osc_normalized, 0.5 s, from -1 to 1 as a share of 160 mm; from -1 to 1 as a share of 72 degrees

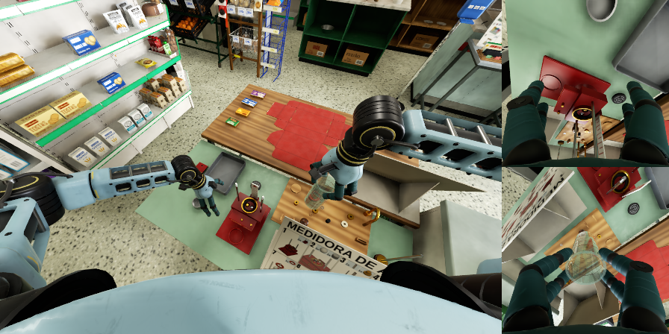R 330 -214 390, 0 -1 -100, 92 38 0, 34, tips 19 -25 130, 19 26 131, -19 30 131, -19 -29 131. L 398 137 160, -2 -25 -97, 100 -6 0, 112, tips 19 66 131, 19 -66 131, -19 -66 131, -19 66 131. Base. Camera 124 -3 801, 55 -1 -84, -2 -100 0

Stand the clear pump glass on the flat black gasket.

[0.182, 0.712, 0.127, -0.001, 0.002, 0.268, 0.65, 0.000, 0.000, 0.000, 0.000, 0.000, 0.000, 0.000, 0.000, 0.000, 0.000, 0.000, 0.000, 0.000, 0.004, -0.001, 0.000, 0.000, 0.000, -1.00, 0.000, 0.000, 0.000, 0.000, 0.000, 0.000, 0.000, 0.000, 0.000, 0.000, 0.000, 0.000, 0.000, 0.000, 0.000]
